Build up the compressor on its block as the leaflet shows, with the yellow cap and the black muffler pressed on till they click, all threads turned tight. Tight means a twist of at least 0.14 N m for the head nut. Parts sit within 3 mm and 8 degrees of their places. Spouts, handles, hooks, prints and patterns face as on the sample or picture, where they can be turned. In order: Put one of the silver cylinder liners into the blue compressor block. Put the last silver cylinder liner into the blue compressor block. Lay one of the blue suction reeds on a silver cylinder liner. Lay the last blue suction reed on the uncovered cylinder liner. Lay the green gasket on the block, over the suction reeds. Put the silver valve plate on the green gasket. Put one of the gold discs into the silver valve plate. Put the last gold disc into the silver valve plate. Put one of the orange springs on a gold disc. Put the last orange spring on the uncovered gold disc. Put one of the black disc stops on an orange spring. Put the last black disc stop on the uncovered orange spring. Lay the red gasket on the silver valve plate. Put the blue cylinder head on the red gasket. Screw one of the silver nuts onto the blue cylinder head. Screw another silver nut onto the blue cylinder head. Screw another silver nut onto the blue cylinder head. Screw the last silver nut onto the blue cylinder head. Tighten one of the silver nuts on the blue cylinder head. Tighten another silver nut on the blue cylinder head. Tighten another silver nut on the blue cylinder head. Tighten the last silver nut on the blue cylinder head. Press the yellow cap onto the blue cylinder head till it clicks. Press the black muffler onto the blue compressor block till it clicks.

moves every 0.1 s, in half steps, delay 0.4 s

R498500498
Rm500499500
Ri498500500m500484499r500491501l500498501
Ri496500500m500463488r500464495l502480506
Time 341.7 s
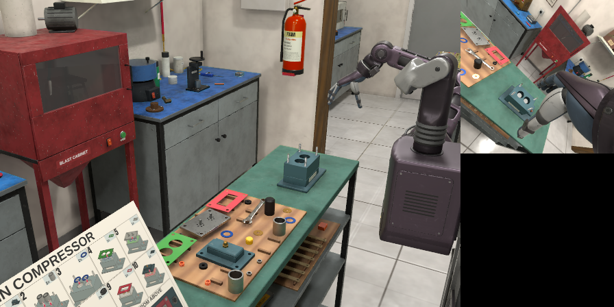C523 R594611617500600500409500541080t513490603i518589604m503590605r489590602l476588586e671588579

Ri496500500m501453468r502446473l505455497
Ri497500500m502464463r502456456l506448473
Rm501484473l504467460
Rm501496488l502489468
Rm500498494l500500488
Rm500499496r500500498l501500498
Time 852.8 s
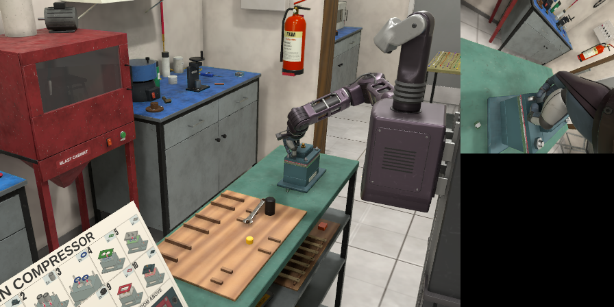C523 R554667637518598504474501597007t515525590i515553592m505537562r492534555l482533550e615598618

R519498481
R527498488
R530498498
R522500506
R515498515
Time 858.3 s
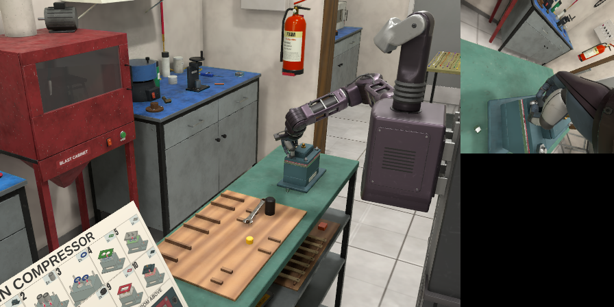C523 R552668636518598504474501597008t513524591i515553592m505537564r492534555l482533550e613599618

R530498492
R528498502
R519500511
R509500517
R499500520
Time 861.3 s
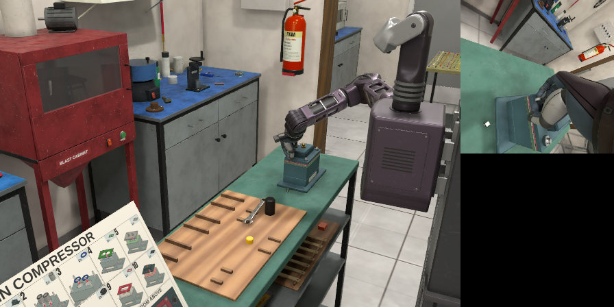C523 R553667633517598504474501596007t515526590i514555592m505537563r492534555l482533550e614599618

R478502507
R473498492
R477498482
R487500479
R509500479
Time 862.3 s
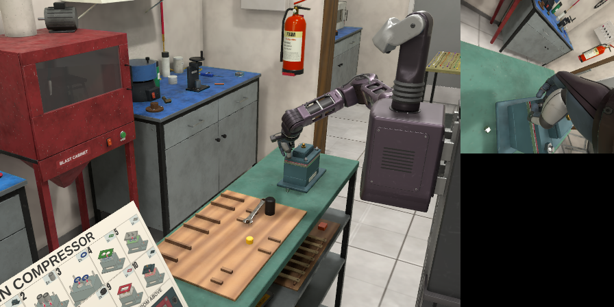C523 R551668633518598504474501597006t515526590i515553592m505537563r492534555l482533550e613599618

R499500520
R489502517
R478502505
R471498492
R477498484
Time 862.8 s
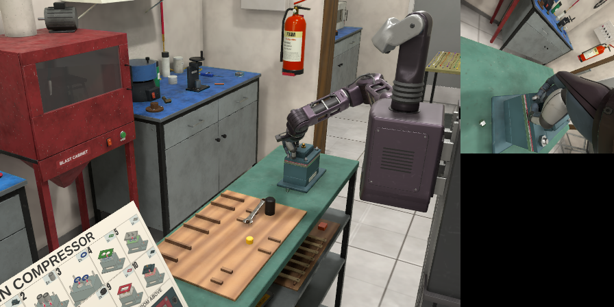C523 R554667635518598504473501596006t515526590i515553592m505536561r492534555l482533550e616599618

R489498479
R509500479
R523498482
R530498492
R528498502
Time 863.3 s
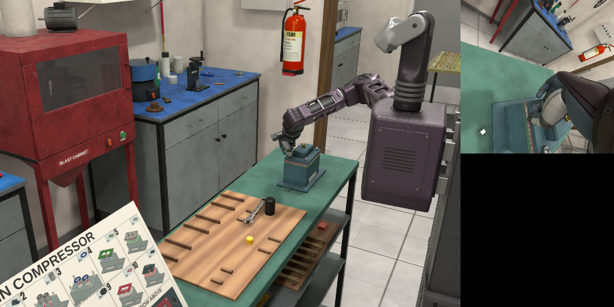C523 R550668635518598504474501597006t514526591i515553592m505537563r492534555l482533550e612599618

R521500513
R509500517
R499500520
R487502517
R476504508
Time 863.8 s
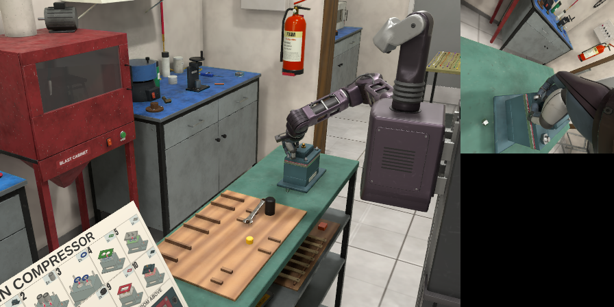C523 R554667633517598504473501596007t515526590i514554592m505537562r492534555l482533550e616599618

R471500492
R477498482
R489498479
R509500479
R523498484
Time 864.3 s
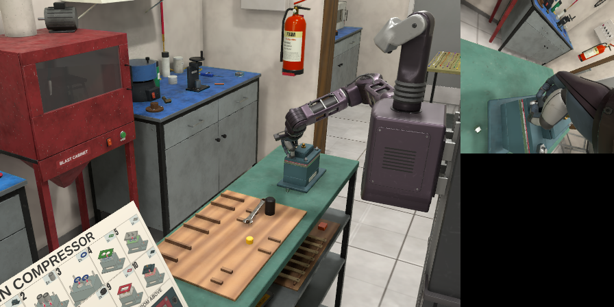C523 R552668637518598504474501597008t512524591i515553592m505537563r492534555l482533550e613599618

R530498492
R528498502
R521500511
R509500517
R497500520
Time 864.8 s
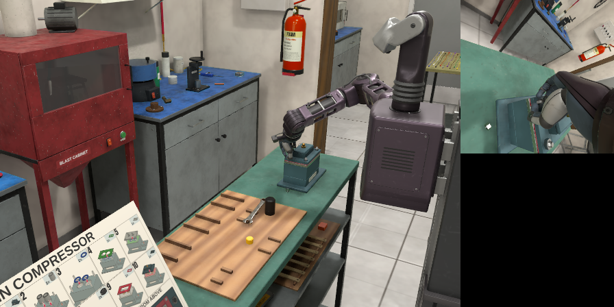C523 R552667633517598504474501597007t515526590i515554592m505537563r492534555l482533550e615599618

R487500519
R478502507
R476498494t500499500i500501500
R491498487
R505500486t502501499
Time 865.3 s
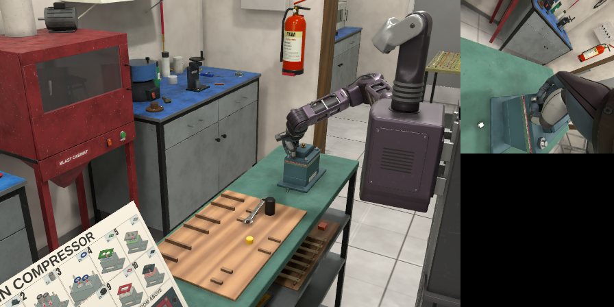C523 R554667636518598504474501596006t515526590i515553592m505537562r492534555l482533550e615599618

R511500491i500501500
hold
R502498496
hold
hold
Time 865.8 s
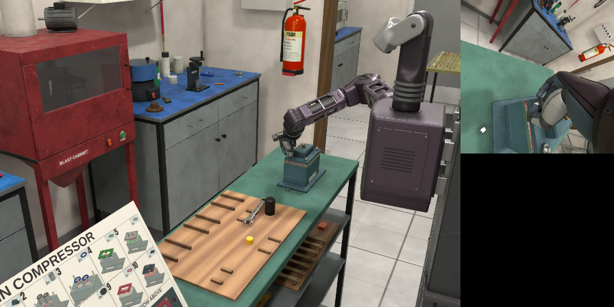C523 R552668635518598504474501597008t515525590i515554592m505537563r492534555l482533550e614599618

hold
hold
hold
hold
R500496498
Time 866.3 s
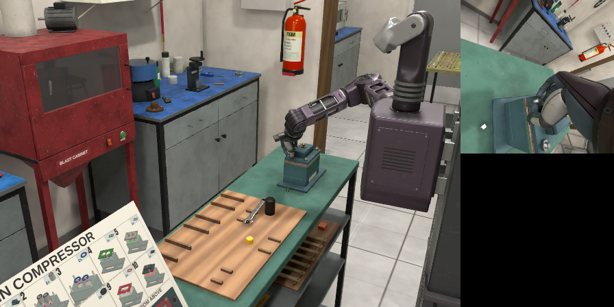C523 R553668634518598504474501597008t515525590i515554592m505537563r492534555l482533550e614599618

R500474498
R500448498
R500426498e502428496
R500416498e499418492
R500426498e505436492
R500448498e508462493
R500472498e502478496
hold
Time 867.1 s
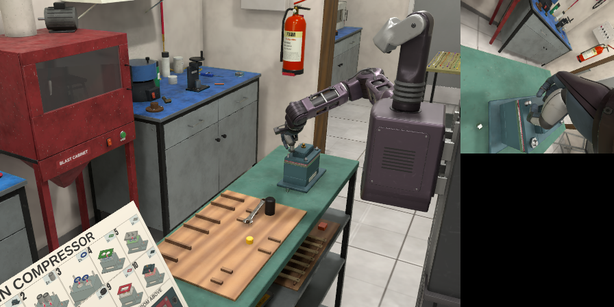C523 R553657635517598504474501596008t515525590i515554592m505537563r492534555l482533550e615587618

R500498498
hold
hold
R500494498
R500480498e500484500
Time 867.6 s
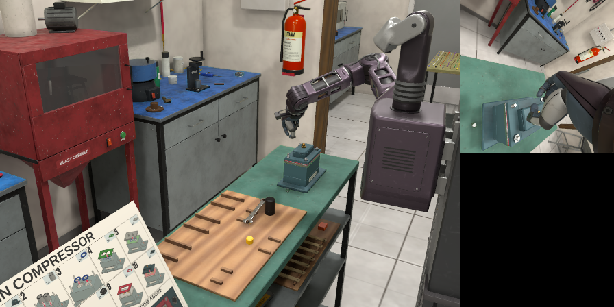C523 R553648634518598504474501597008t515525590i515554592m505537563r492534555l482533550e616582617

R500466498e500466500
R500456496e500454500
R500462496e500462500
R500474498e500476500
hold
hold
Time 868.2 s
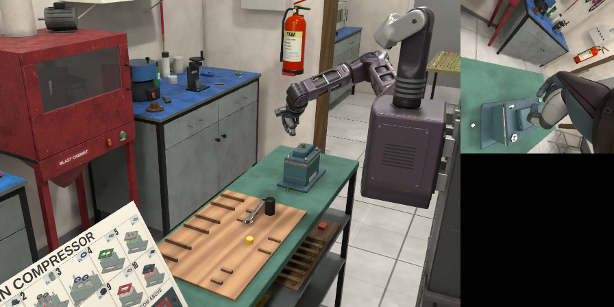C523 R553643635518598504474501597008t515525590i515554592m505537563r492534555l482533550e616576617

hold
hold
B500499499
B501495491
B501488477
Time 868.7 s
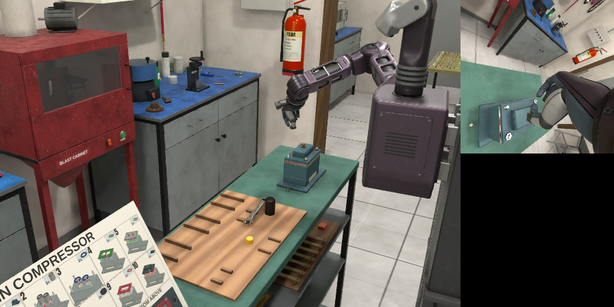C523 R553639635518598504474501597008t515525590i515554592m505537563r492534555l482533550e616573617

B502479460
B502472446
B503466436
B502463431
B502463429
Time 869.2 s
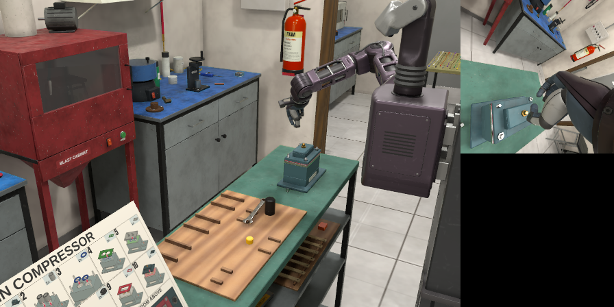C523 R562639642518598503480501598008t515525590i515554592m505537563r492534555l482533550e625573621

B502466434
B502470442
B502477456
B502485471
hold
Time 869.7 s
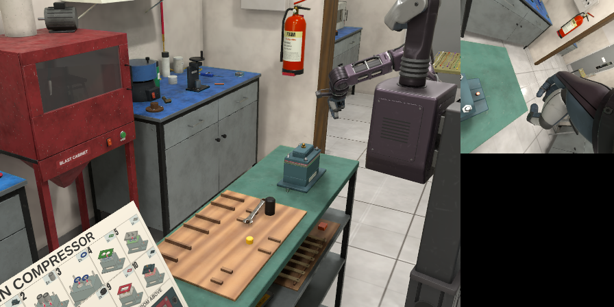C523 R608639667518598498505501600008t515525590i515554592m505537563r492534555l482533550e662573631

hold
hold
hold
hold
hold
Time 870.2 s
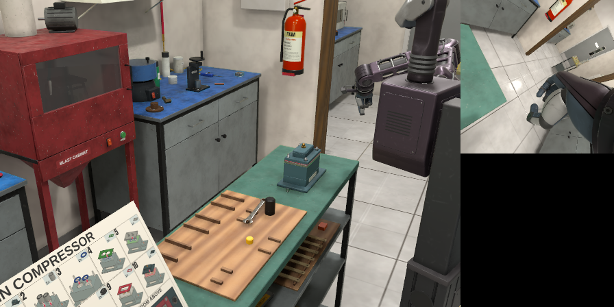C523 R625639673518598497514501599008t515525590i515554592m505537563r492534555l482533550e676573632

hold
hold
hold
hold
hold
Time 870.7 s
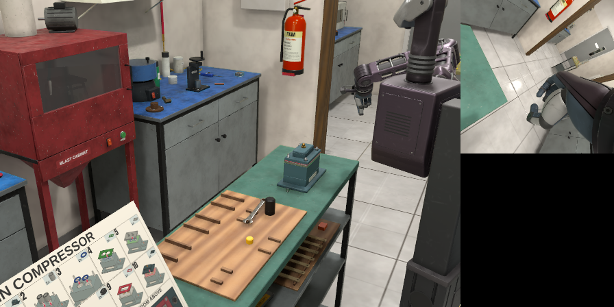C523 R625639673518598497514501599008t515525590i515554592m505537563r492534555l482533550e676573632

R489502491502492498500
R479506481502482496500
R466508472504472494500
R460510467503468492500
R455512463505464490500
R453514463505462490500
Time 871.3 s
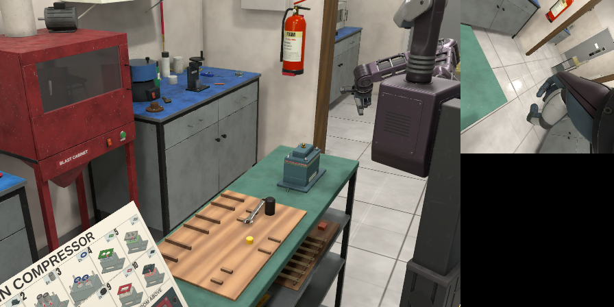C523 R624639672519598498510500599008t515525590i515554592m505537563r492534555l482533550e675573632

R453514463505462490500
R456514465503462492500e475504510
R455514463503462492500e475506510
R455514463503462492500
R455512463505462490500
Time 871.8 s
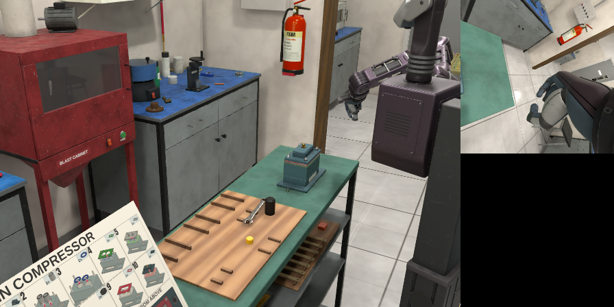C523 R614643665526596508481497598008t515525590i515554592m505537563r492534555l482533550e668571635

R455512463505462490500
R455514463503462490500
R455514463503462492500e470514508
R453516461505462492500
R451516459505462492500
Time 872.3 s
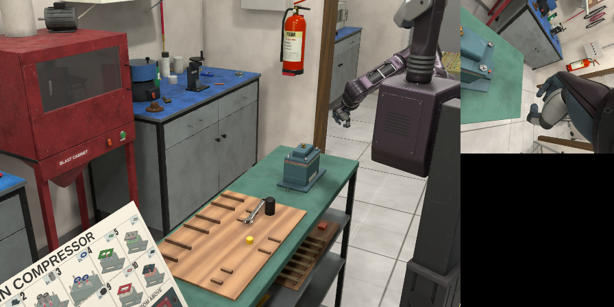C523 R603646656529593521450496586008t515525590i515554592m505537563r492534555l482533550e659571637

R445516456505462492500
R438518450505462492500t499496500i499503500
R430522443508462493500e418506502
R424524437508462493500e406508496
R417526433508464495500e397514489
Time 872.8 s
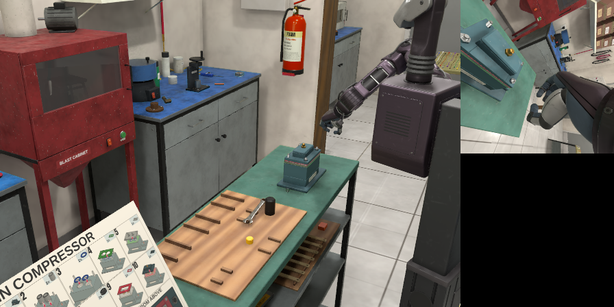C523 R591650648528590534424498565008t515525590i515554592m505537563r492534555l482533550e648573639

R415528432508468495500e399522485
R415538432506470498500e400534479
R419548435506470498500e408546474
R434568448506474500500e424560475
R451586459506480500500e436572476
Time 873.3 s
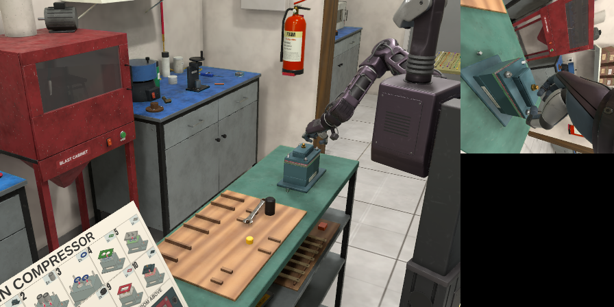C523 R573656634520586548407500538013t514521590i514557592m505537563r492534555l482533550e624576638

R464594468504486502500
R470590472502488502500
R477570480502490500500e491574487
R485546485502494500500e497552490
R493522492
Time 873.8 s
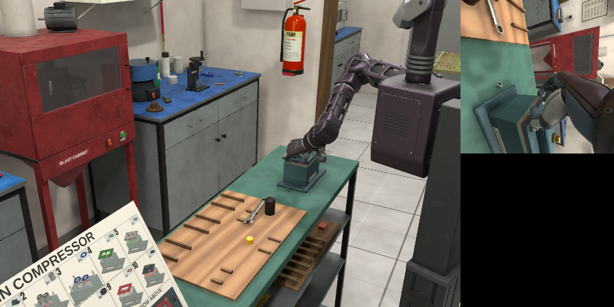C523 R555672621510582556401501517014t514521590i514557592m505537563r492534555l482533550e605592632

hold
R500500498
hold
hold
hold
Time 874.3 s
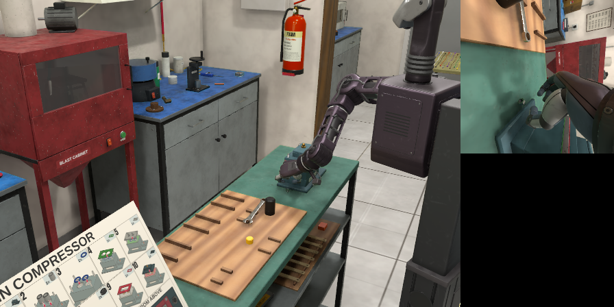C523 R551685617507582557401501512014t514521590i514557592m505537563r492534555l482533550e603603629

hold
hold
R502500498
hold
hold
R500498496
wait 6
R500516506500498500500e514522503
R501532512e524538504
R501540514500498500500e530548504
R501534510e526544500
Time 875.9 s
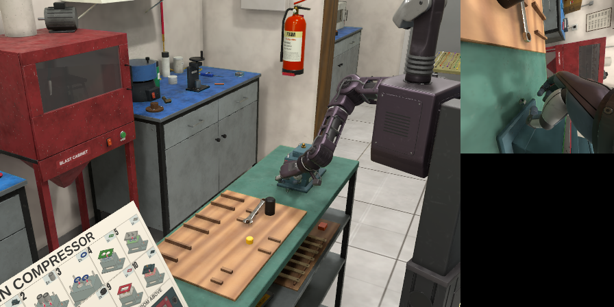C523 R551685617507582557401500512014t514521590i514557592m505537563r492534555l482533550e603603629

R500528504500498500500e522538499
R500518500e516526499
R500510498
hold
R500504500
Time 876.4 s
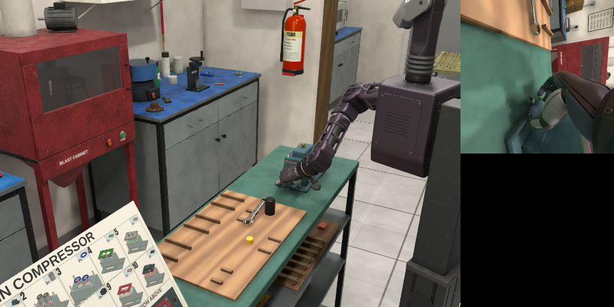C523 R551693620506582557401501510014t514521590i514557592m505537563r492534555l482533550e609613629

hold
Rt502500501
hold
Rt503500501
Rt503501500
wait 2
Rt501505500i501495500
Rt500505500
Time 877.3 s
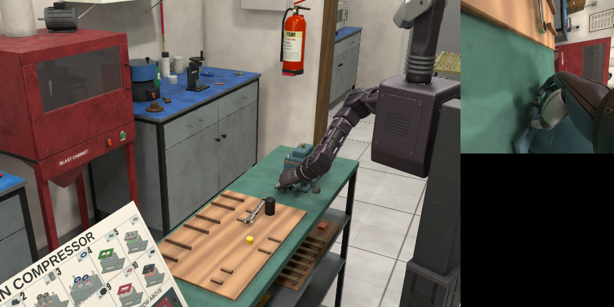C523 R551694620506582557401501510014t514521591i514557592m505537563r492534555l482533550e610615629

Rt499504500i500495500
Rt499503500i500495500
hold
Rt499499500i500499500
Rt500500499i501498499m500500499
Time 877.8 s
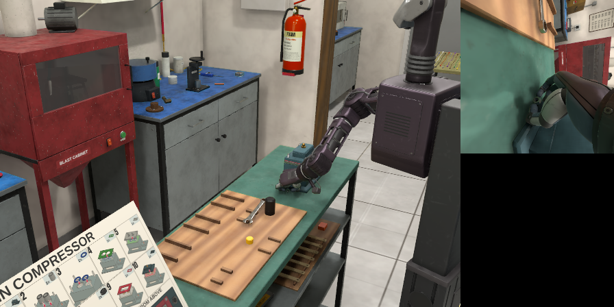C523 R551695620506582557401501510007t515525591i515553592m505537563r492534555l482533550e610615629

Rt500503498i501496498m500500497r500500497l500500498
Ri501496498l501500498
Rt500504499i500495499m500500497
Rt500502500i500497500m500500497r500500498l501500498
Rr500500498
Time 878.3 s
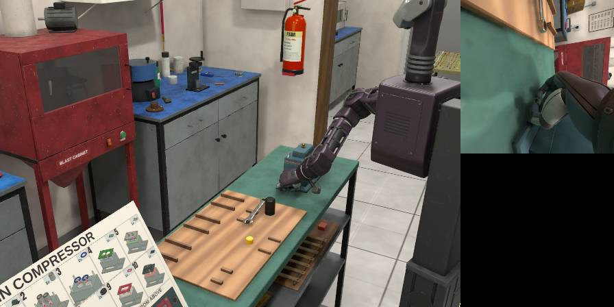C523 R551695620506582557400500510005t515525590i515550591m505537562r492534555l482533549e610615629

Ri500499500m500500498
Rt501502499r499501499l500501499
R497496490494500500500
R495490482488500501500
R495486480482500503500t500503499i500497499
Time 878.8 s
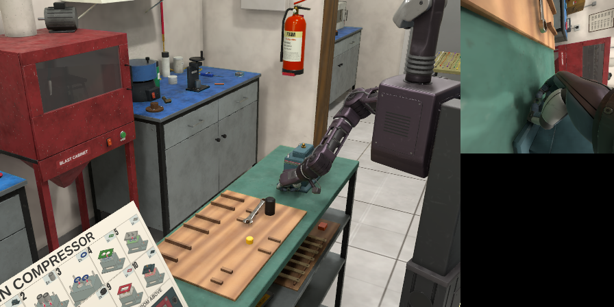C523 R551695620506582557400500510004t514526591i515548591m505537557r492534551l483533546e610615629

R495488480482500503500
R497492484480500501500
R495496484480500501500
R495496488478500501500
R495498488476500502500
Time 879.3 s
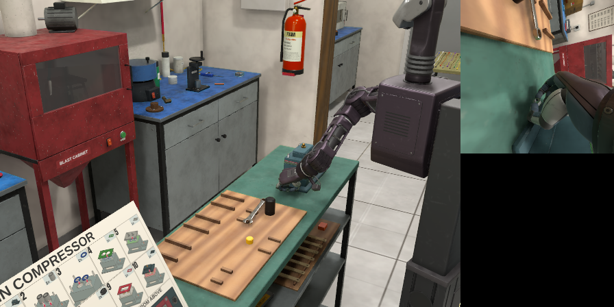C523 R551693617505588548400500510004t515526590i515549592m505537557r491534551l482534546e612613631

R495498486470500504500
R497500484466500504500
R497502484464500502500
R495502484464500502500e513490507
R495502484464500502500
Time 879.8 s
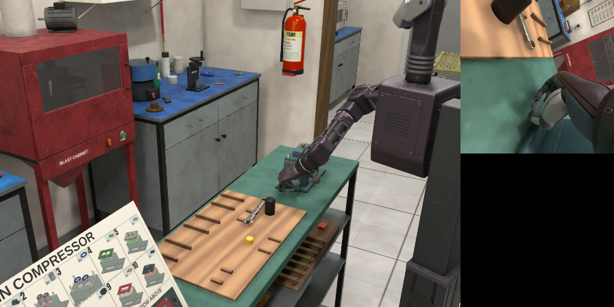C523 R549693613503596529400500510004t515526590i515549592m505537557r491534551l482534546e616612633

R495502484464500504500
R495502486464500504500
R497502488468500502500
R497504490476500502500
R497506492482500501500
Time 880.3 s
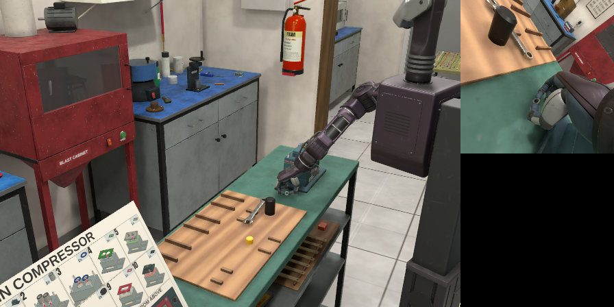C523 R548693609500600498400501510004t515526590i515549592m505537557r491534551l482534546e619610634

R500508494488500501500
R500508496492500501500
R500508496
R500504498
hold
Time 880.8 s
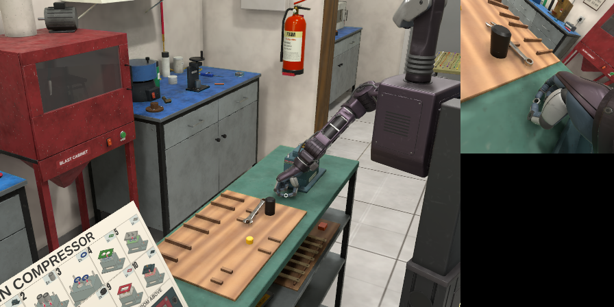C523 R548695606499598478400501510004t515526590i515549592m505537557r491534551l482534546e619610635

R500500498
hold
Rt500502500i500499500
Rt500501500i500499500
Rt500498500i500502500
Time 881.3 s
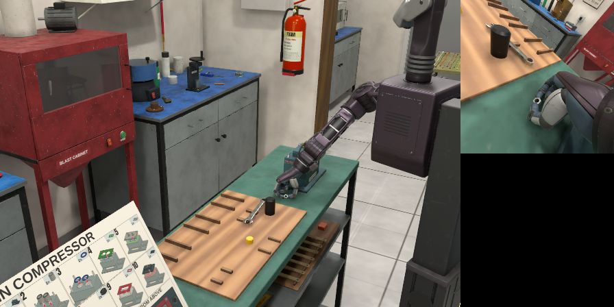C523 R548695606499597476400501510004t515526590i515548592m505537557r491534551l482534546e619610634

Rt500496500i500504500
Rt500493500i499509499m500500501r500500501l500500501
Rt499495500m500500503r500500502
Rt500499500m500500504l500500502
Rt500501500m500500504r500500502
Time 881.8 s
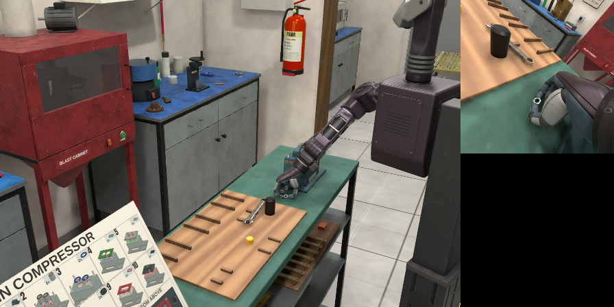C523 R548696606499597476400501510006t515524590i515550592m505537557r491534551l482534546e619610634

hold
Ri500499500r500500502l500500501
Rm500500501l500500501
Rl500500501
Rr500500501
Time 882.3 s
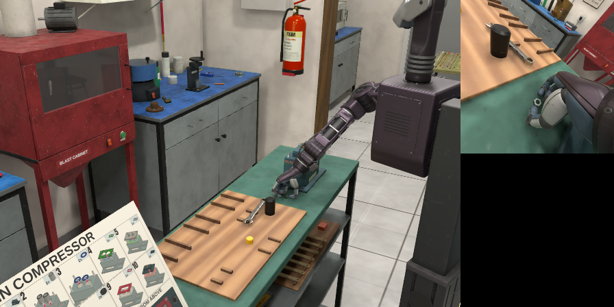C523 R548696606499597476400501510013t514521590i514558591m505537562r491534554l482534548e619610634

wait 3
Rl500499501
hold
hold
R500498498506496502500l501500500
R500498498512492501500
R502496498520488499500
R502494498526486498500
R502496498526486500500
R500498498522488501500
R500502498516492499500
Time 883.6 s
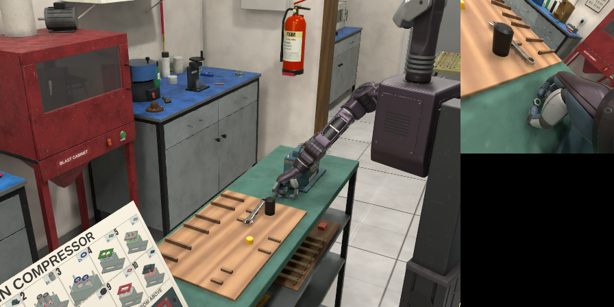C523 R548695607499599483400500505013t514521590i514557591m505537562r491534555l482533550e619610634

R500506498
R500506498504498500500
hold
hold
Rt500503500i500497501
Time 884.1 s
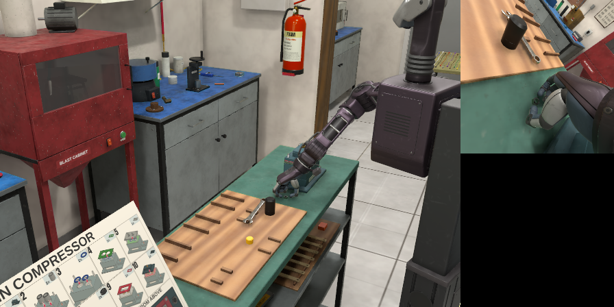C523 R548696607501600500400501496013t514521590i514557591m505537562r491534555l482533550e617610634

Rt500505500i500496501
hold
Ri500496500
Rt500502500i500495500
hold
Rt500497500i501496501
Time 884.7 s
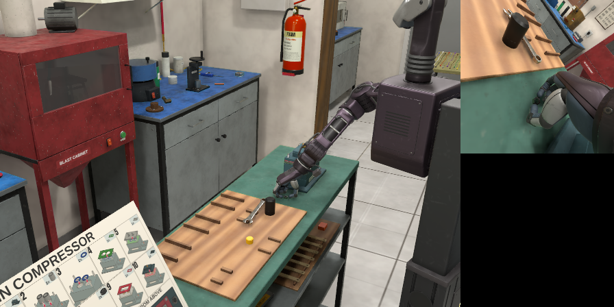C523 R548696607500600500400500496007t515525590i515554591m505537562r491534555l482533550e617610634

Rt500499500i500499500
Rt500503499i500498499m500500498r500500498l500500499
Rt500505498m500500497l500500498
Rt501505498i501497499r500500498
Rm500500497r500500498l501500498
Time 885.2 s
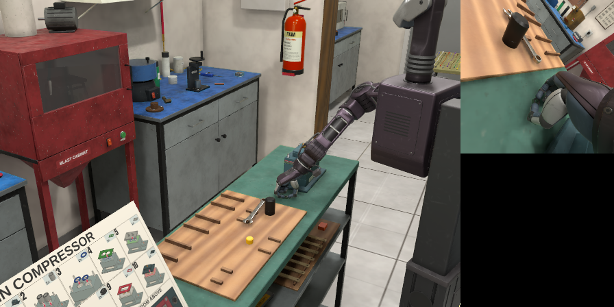C523 R548696607500600500400500496005t514525590i516549591m505537562r491534555l482533550e617610634

Rm500500497r500500498l501500498
Rt500504499r500500498
Rm500500497r500500498l500500498
hold
R500492498m500500498r500500498
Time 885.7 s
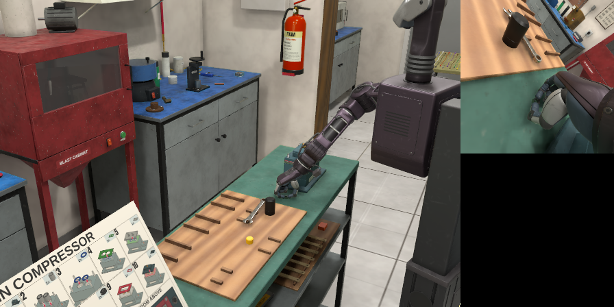C523 R548696607501600500400501496003t515527590i516549591m505537558r492534552l483533547e617610634

R500472500500502500500
R500454504500508500500e505464512
R503446512500518500500t501504499i500495498r500501499l500501499e511462513
R505450518500526500500
R504452524500534500500
